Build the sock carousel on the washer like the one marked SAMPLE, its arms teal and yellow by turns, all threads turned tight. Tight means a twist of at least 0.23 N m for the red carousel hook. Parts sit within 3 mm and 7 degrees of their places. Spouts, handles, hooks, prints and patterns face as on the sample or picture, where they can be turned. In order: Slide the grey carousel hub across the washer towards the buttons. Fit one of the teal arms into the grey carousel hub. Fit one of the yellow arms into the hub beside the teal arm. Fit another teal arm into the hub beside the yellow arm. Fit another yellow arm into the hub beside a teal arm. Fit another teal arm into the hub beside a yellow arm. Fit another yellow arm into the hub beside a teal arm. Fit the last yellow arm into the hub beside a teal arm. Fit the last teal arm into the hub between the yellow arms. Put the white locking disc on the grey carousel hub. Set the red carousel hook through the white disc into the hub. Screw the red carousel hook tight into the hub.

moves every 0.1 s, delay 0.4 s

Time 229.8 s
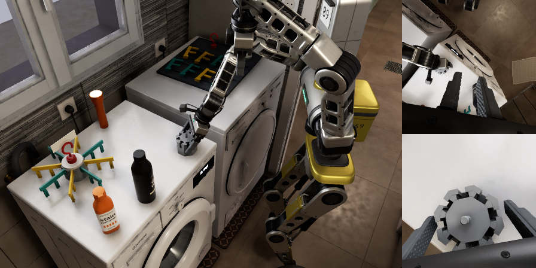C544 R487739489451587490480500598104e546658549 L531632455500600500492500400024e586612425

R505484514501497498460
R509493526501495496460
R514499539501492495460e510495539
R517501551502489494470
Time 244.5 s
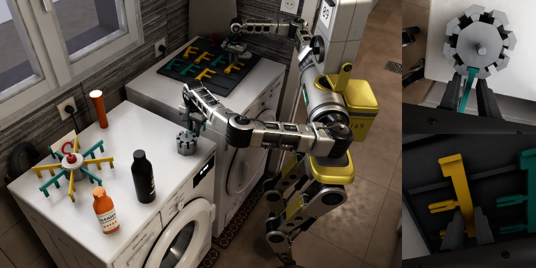C544 R544738634500600500414500551016e615681623 L496735500500600500416500555024e533676439

R490480465504482510500 L516482519496483490500
R488484456504477514500 L523483526495477487500
R486485449504474516500 L529483531495473484500
R486486446502473517500 L534483532496471482500e510499534
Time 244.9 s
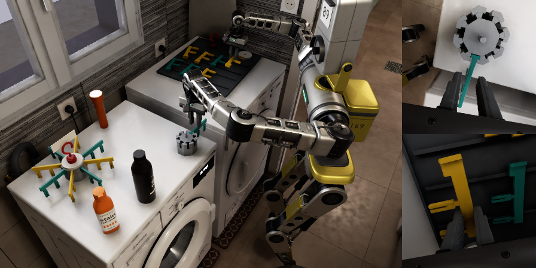C544 R542726630495600502410495544016e616681623 L497724502503600498413503549024e534672441

R485486444500472518500 L536483532498470481500e508500524
R485485443498472518500 L535482532500470482500e504502513
R486484442496472518500 L532481535502470482500e502505507
R486484441494472517500 L527481540505469482500e500505503
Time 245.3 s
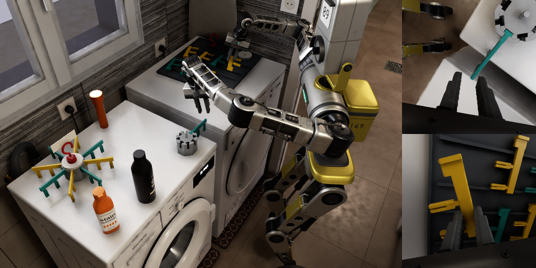C544 R537719611473596503404473510016e620683623 L508717514525597497405525516024e536670456

R488485443493473516500 L522482543506470483500
R489486448493475514500 L517483541507474485500
R491488457493479511500 L514486536507479488500
R493493468494485508500 L511492526506484492500
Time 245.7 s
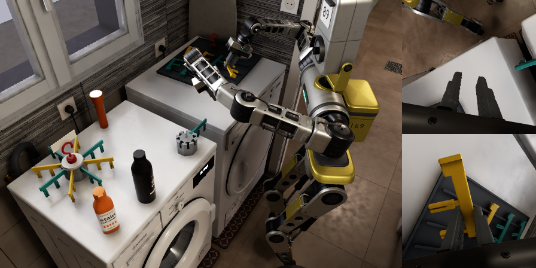C544 R532713589453588488415452477016e622684623 L521710526546588511414547480024e539671463

R494498479495491505500 L509498517504490495500
R494503488 L508504509
R495505494499499500500 L506506506501499499500
L503504502
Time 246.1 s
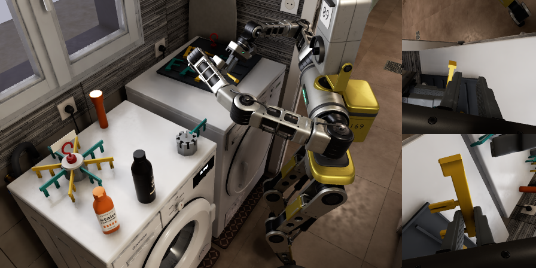C544 R528707566446574460441433455016e619682623 L530702545554574540441568456024e538673463

hold
R500500500
hold
L500502501
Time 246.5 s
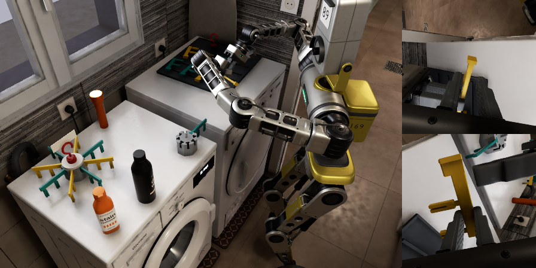C544 R526708561446571454446429454016e616681623 L532703549554571546446571454024e537676462

L503505503
L506508505
L507509506
L507509506
L505507504e500500501
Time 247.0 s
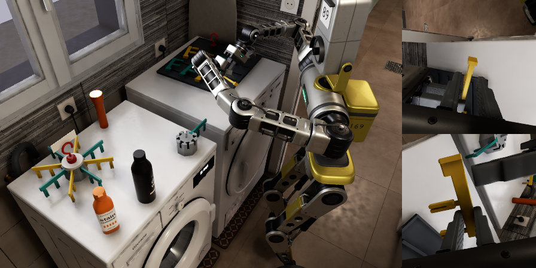C544 R525708561446571454446429454016e616681623 L533704549554570546446571454024e537676461

L502504502500500500476
L500501501
hold
L500500500
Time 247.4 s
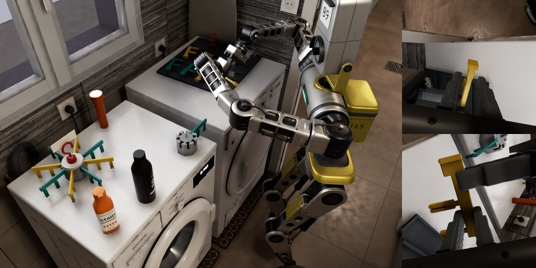C544 R525708561446571454446429454016e616681623 L535707551554570546446571454024e537678462

R500500500500500500517
hold
hold
hold
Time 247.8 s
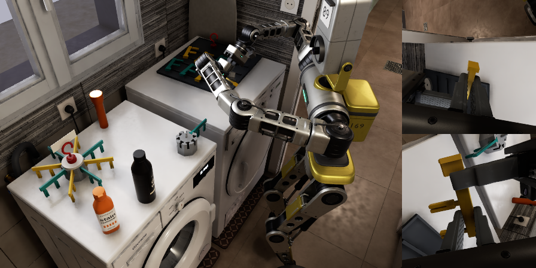C544 R525708561446571454446429455016e616681623 L536708552554570546446571454007e537678462

R502498502 L499501499
R506492505 L496505496
R509488511501501500500 L492509492499501500500
R511488520502504498500 L488510489498502502500
R509492530503508496500 L483509485497503504500
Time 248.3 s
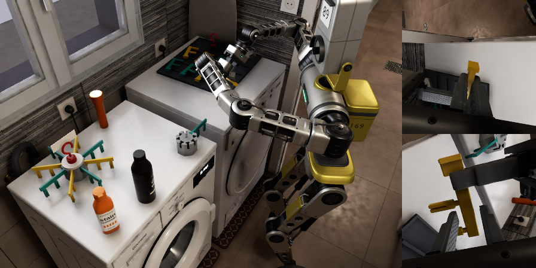C544 R525708561446571454446429455033e616681623 L536708552554571546446571454007e537678462

R504501540505514493500 L479505478495505507500
R498510549506519490500 L473503472492508510500
R496516557506523487500 L468503465491510514500
R496518562506526485500 L466503462490511515500
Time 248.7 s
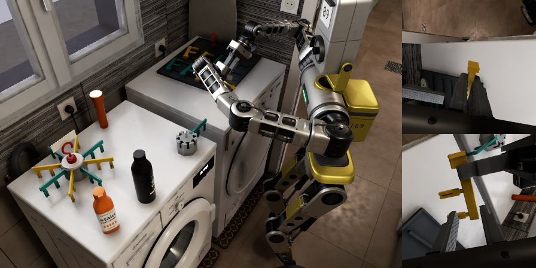C544 R529704566446572457444431455033e620682623 L533711549554572544445570454007e537679462

R496518563505527484500 L465503459490511516500e501482494
R497518563504527484500 L465503459491512517500
R498519563502527484500 L463502460492512517500
R497518562500527484500e477489499 L461502463493511517500
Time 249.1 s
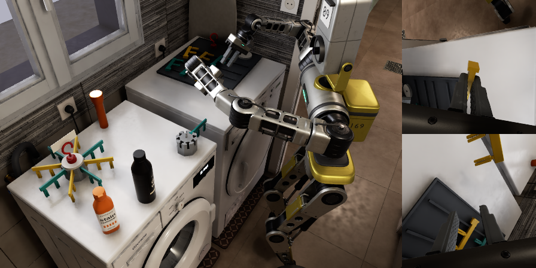C544 R529706583447580473428440464033e622683623 L524713539549581533434559454007e537676462

R497518561499527483500 L459502465494511517500
R498517558498526484500e468485496 L460503468495511516500
R499517554496525486500e467483494 L465505474496509514500
R498515547496522489500e464487493 L472510481497507511500
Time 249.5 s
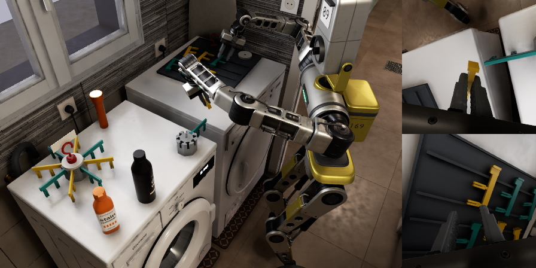C544 R528715613464593499407464499033e617681623 L507715520529595512413532462007e537670458

R498518535497516491500 L483520487498504508500
R498522522498510494500 L491526493499502504500
R499521511499505498500 L497526497
R500516504500502500500 L500518500
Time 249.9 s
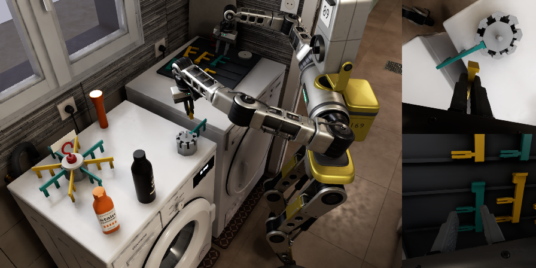C544 R527722638488599504408488536033e604675621 L490716506508600502404508475007e536667453

R500508501 L501509501
R499502500
L500500500
hold
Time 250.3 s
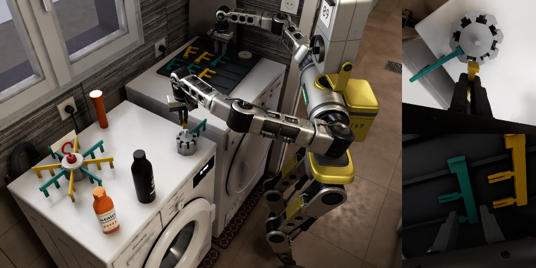C544 R526730648498600501415498552033e594674619 L485726502500600500402500479007e535671450

L501500500
R500502500 L501502500
R500504500500500499500 L501503500
R499506500 L501504500
R499505500499500499500 L500505500
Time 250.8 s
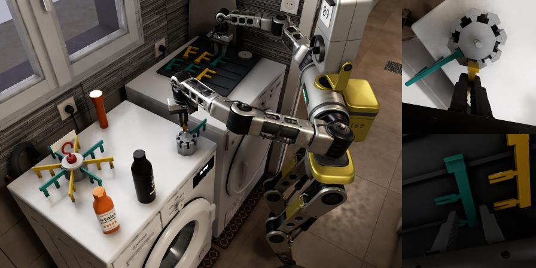C544 R526733649498600501415497552033e593675619 L485728502500600500402500479007e535672450

R499505500499500499500 L500506500
R499505500499500498500 L500505500
R500505500 L500505500
R500505500 L499505499
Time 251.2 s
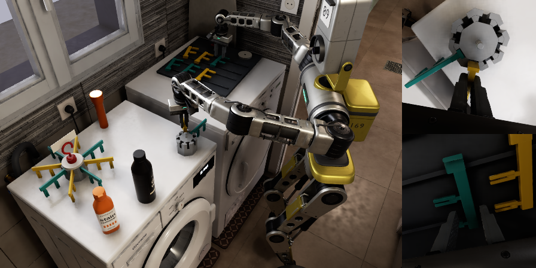C544 R526734649499600501415498552033e593675619 L486729503500600500402500479007e535673450

R500505500 L500504499
R500505500 L500504500
R500504500 L500505500
R500504500 L500505500
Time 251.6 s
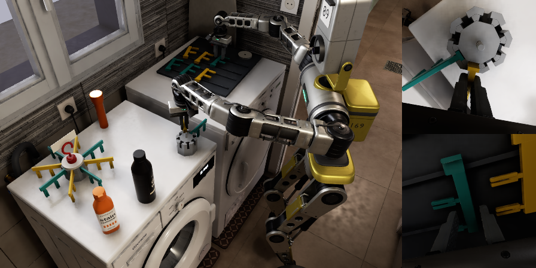C544 R526736649501600500415501552033e590676618 L486732503501600500402501479007e534674450

L500505500
L500505500
L500505500
L500504500
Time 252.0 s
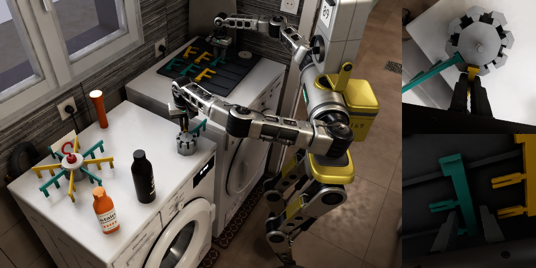C544 R526738649501600500415501552033e590676618 L486733502500600500402500479007e534675449

hold
hold
R500500500500500500467 L500501500500500500517
hold
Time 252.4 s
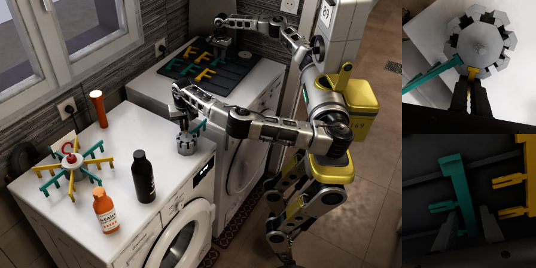C544 R526739649501600500415501552033e590677618 L486736502500600500402500479007e534677449

hold
hold
R500497500 L500497500
R500489500 L500489500
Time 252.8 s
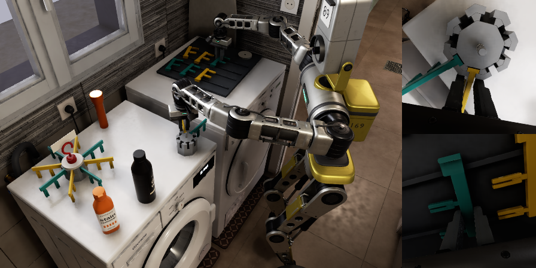C544 R526739649501600500415501552016e590677618 L486736502500600500402500479024e534677449

R500479498500499501500 L501480501e502485501
R499470493501496502500 L502472503500499499500e504483504
R497468485502491504500 L506471508501496497500
R495473474503484507500 L513476515503492494500
R493480462504478510500 L520482523505489491500
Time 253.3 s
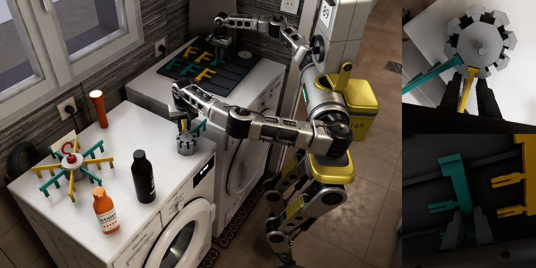C544 R526737649501600500415501552016e590676618 L486734502500600500402500479024e534676449

R491484452504472514500 L528483530507485487500
R489485444503468517500 L533483537509482485500
R489486440501466518500 L533483541511481485500
R489486438498465518500 L531483544512480485500e502500506
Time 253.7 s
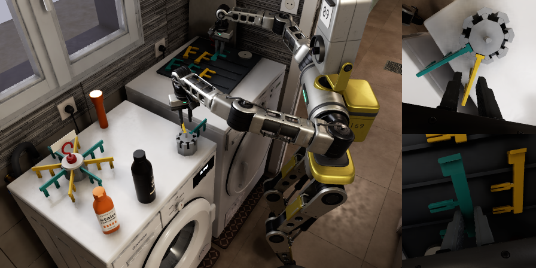C544 R525725642494600502409494540016e597674620 L488723506505600502404505473024e536670452

R489485437496465517500 L528482546513480486500
R490484436494465517500 L527481547514481488500
R491485435491465516500e501498499 L528481545516481489500
R492485437490467514500e495495499 L527482542516481490500
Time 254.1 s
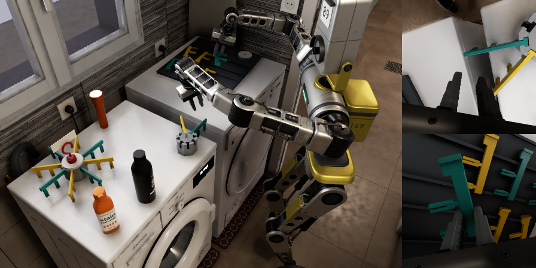C544 R520718620470595500405470497016e608677622 L501716521522596519417528452024e537671457

R494486443490470512500e490494499 L524483537515484491500
R495489453490475510500 L520487532513487494500
R496494465492482507500 L515492525509490496500
R496498476495489504500 L510498518506494498500
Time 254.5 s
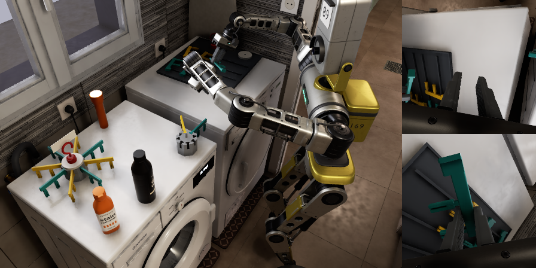C544 R517712596455586477424449460016e611678623 L512709538530586541437550441024e536671456

R496502486497494501500 L506504512
R497505493 L503506507
L501504503500500500500
R500501499
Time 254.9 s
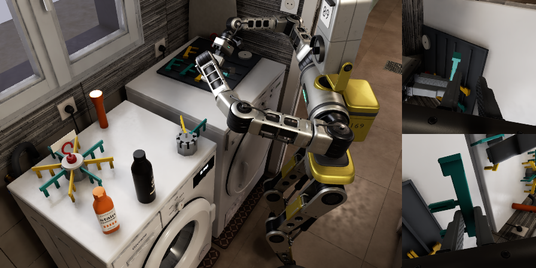C544 R515707572458573446456431442016e607676622 L522702555526572565458569441024e535673453

L500500500
hold
L500501501
L502505504
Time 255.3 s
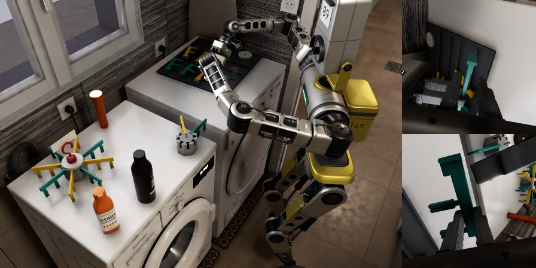C544 R514708568460571441460429442016e604676622 L524704558525570567460571442024e535675455

L504508508
L504509510
L503508508499500500500
L502507505
L502504503500500499476
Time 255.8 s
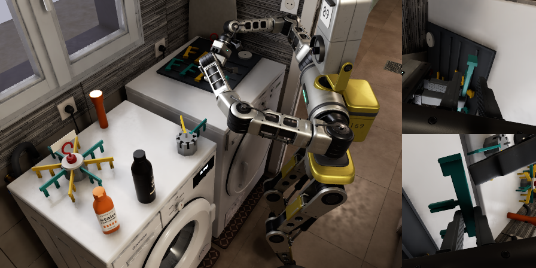C544 R514708568460571442460429442016e604676622 L524705559525570567460571442024e536675455

hold
L500500500500500500500
hold
R500500500500500500517
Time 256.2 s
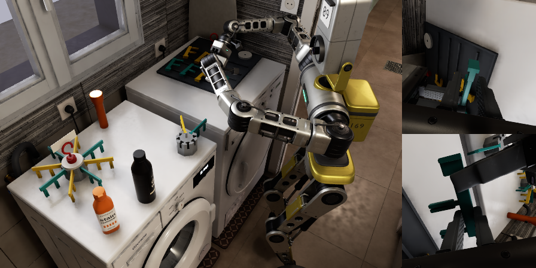C544 R514708568460571442460429442016e604676622 L525708563525570566460570441024e536677459

hold
hold
hold
R501498502 L499501499
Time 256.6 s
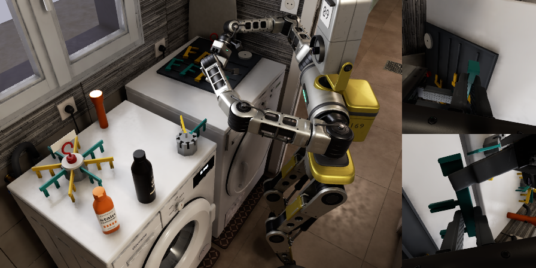C544 R513708568460571441460429442016e604676622 L526708563526570567460571441007e536677459

R504493506 L497505496e499500496
R507488512501502500500 L493509491e498500491
R507487518502505499500 L489509485498500502500e497502489
R504492522504510496500 L485508479495500503500e497499490
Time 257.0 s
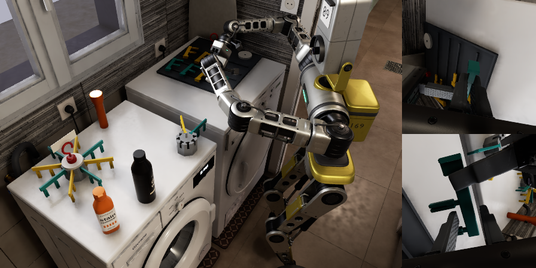C544 R514708568460571442460429442033e604676622 L526708563526570567460570441007e536677459

R498501525507517494500 L479506472492500505500e498492487
R494510527509523491500 L473504465490500507500
R491515530509528489500 L467502457487500509500
R490518532509531486500 L463503452485500510500
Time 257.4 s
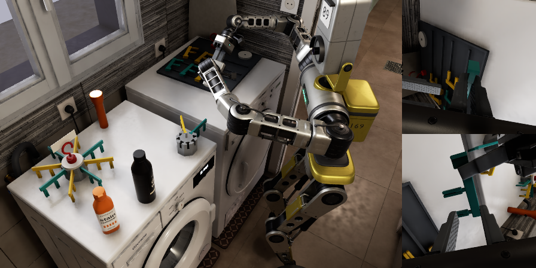C544 R516703574458572445456431443033e607677622 L522712558524572565459569440007e535678456

R491519533508532485500 L461503450484499510500e501484487
R492519532506532484500e478486494 L461503449484499510500e501484489
R493518532504532484500 L461502449485500510500e501486491
R493517531502532483500 L461502449485500511500
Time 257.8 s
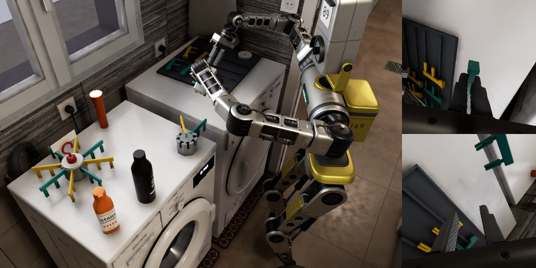C544 R514707585454582467433443453033e607676622 L512713544517582555453556431007e535674450

R494519529500532483500 L462502450485499511500
R494518527498531484500 L464502454486499510500
R495516525497529485500 L470505461488499508500
R495516521496525488500 L477510469491499507500
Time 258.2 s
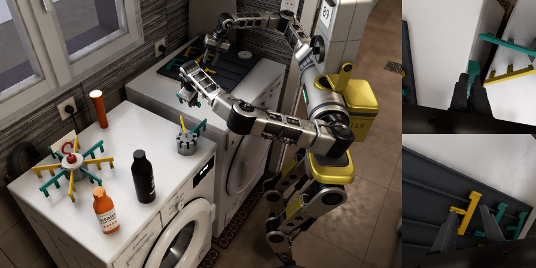C544 R510715600469595497405469492033e598670620 L493715520502595532447528420007e535667445

R496519515497519491500 L485520480495499505500e498504494
R498521510498513494500 L492526490497500503500
R499520505499506497500 L497525497
R500516502499502500500 L500519500
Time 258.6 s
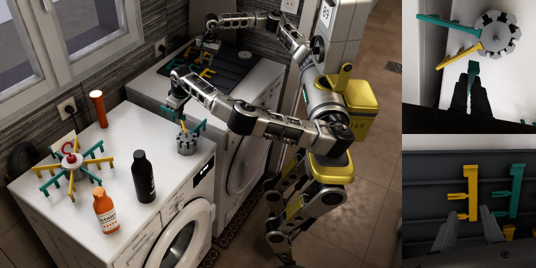C544 R507723611493600503407492536033e585668614 L479716501489598513446505416007e535665442

L500509500
R500502500
L500500500
hold
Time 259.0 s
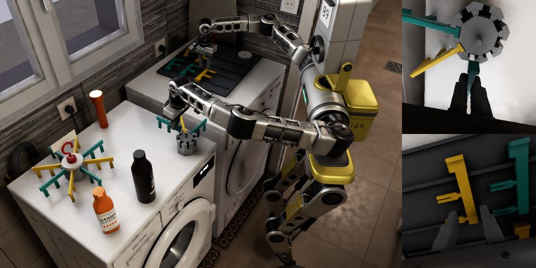C544 R506731615501600500414501551033e578670611 L476726497485598509446500416007e534668440

hold
R500502500 L501502500500499500500
R500504500 L501503500
R500505500 L501505500
R500505500 L500505500
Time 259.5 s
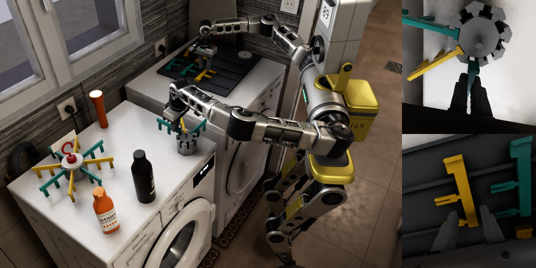C544 R506733615500600500414500551033e578671611 L476728497485598509446500416007e534670440

R500505500 L500505500
R500505500500500499500 L500505500
R500505500 L500505500
R500505500 L500505500
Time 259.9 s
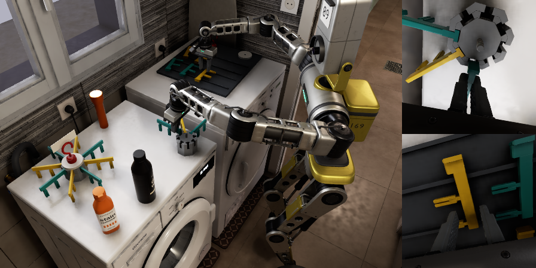C544 R506734615500600500414500551033e578672611 L476730497485598509446500416007e534670439

R500505500 L500505500
R500505500 L500505500
R500505500 L500505500
R500504500 L500505500
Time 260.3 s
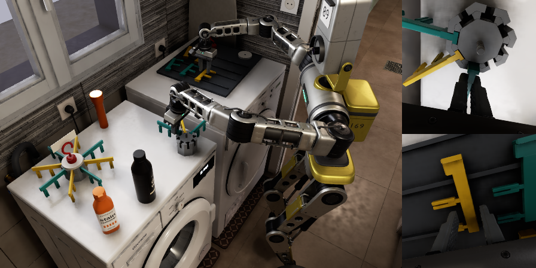C544 R506736615501600500414501551033e577672611 L476731497485598509446500416007e534671439

L500505500
L500505500
L500505500
L500504500
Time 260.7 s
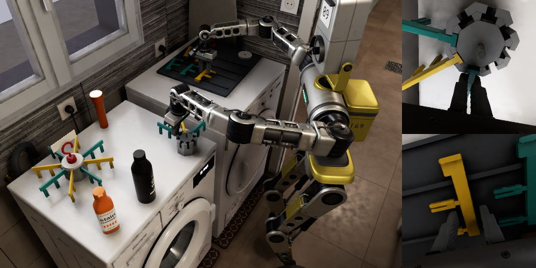C544 R506738615501600500414501551033e577673611 L476734497485598509446500416007e534673439

hold
hold
R499500500500500500467 L500501500500500500517
hold
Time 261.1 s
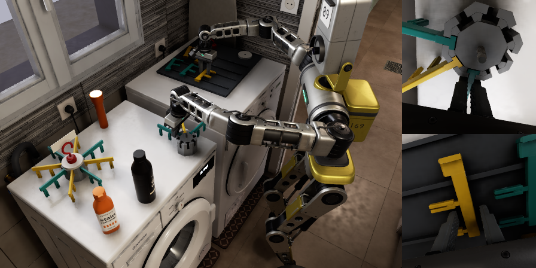C544 R506739615501600500414501551033e577673611 L476736497485598509446500416007e534674439

R500500500
hold
R500497500 L500497500
R500489500e501492499 L500489500
R500479498500498501500 L501480501
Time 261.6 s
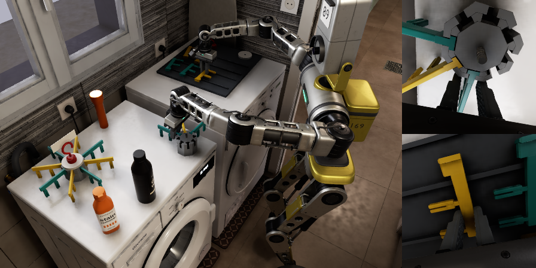C544 R506739615501600500414501551016e577673611 L476736497485598509446500416024e534674439

R499470493500495502500 L503472503502500499500e502485500
R499467485501490503500 L506471507504501496500e503486501
R497471474503482506500 L512476514508502493500
R496478463503473509500 L519482523513502489500
